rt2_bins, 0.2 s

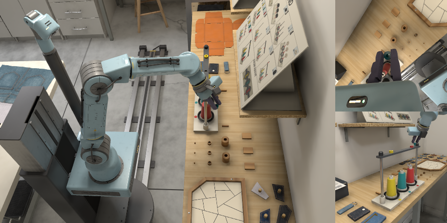R 559 88 244, 49 -30 -82, -58 -81 -6, 16. Base. Camera 538 -698 1169, -13 63 -77, 99 9 -10

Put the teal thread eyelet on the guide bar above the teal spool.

0 121 159 148 126 126 149 255 128 128 128
